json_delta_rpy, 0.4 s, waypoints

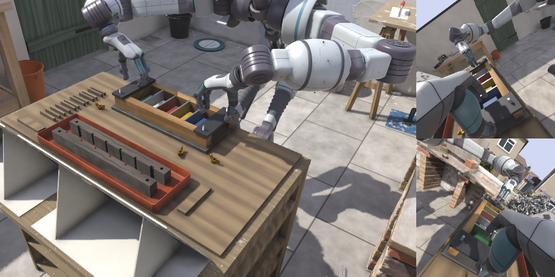R 718 -188 931, 1 8 -100, 0 100 8, 66, tips 21 15 153, 30 101 154, 5 101 155. L 718 179 935, -1 -8 -100, -1 100 -8, 66, tips 21 -15 153, 30 -101 155, 5 -101 155. Base. Camera 1564 713 1571, -67 -44 -60, -58 81 4

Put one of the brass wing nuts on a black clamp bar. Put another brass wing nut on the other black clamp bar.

{"right": {"position": {"x": -0.7, "y": -0.2, "z": 24.0}, "grip": 0.55, "thumb": {"thumb_x": 0.1, "thumb_y": 0.1, "thumb_z": 0.0}, "index": {"index_x": 0.0, "index_y": -0.2, "index_z": 0.0}, "middle": {"middle_x": 0.0, "middle_y": -0.2, "middle_z": 0.0}}, "left": {"position": {"x": 0.3, "y": 0.6, "z": 22.9}, "rotation": {"roll": 0.1, "pitch": 0.1, "yaw": 0.0}, "thumb": {"thumb_x": 0.0, "thumb_y": -0.1, "thumb_z": 0.1}, "index": {"index_x": -0.1, "index_y": -0.4, "index_z": 0.0}, "middle": {"middle_x": 0.0, "middle_y": -0.1, "middle_z": 0.0}}, "base": {"forward": -0.1, "left": 0.0, "turn_left": 0.0}}
